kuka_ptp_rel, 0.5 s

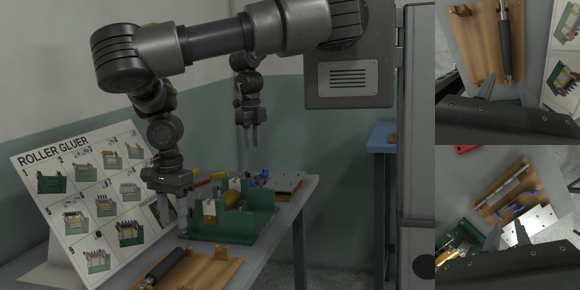R joints 96 61 -123 121 -64 -11 -5, 390 -400 162, 0 0 -100, -47 -88 0, 29. L joints 84 29 -114 111 -67 -14 57, 437 207 119, 0 0 -100, 92 -39 0, 47. Torso joints 862. Base. Camera -8 1212 527, 30 -93 -21, -95 -29 -7

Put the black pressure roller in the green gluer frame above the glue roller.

R: PTP_REL {A1 0.01, A2 -0.05, A3 0.01, A4 0.03, A5 -0.03, A6 -0.01, A7 0.08}
L: PTP_REL {A1 -4.45, A2 5.31, A3 -0.05, A4 -5.01, A5 3.00, A6 -2.07, A7 5.61}
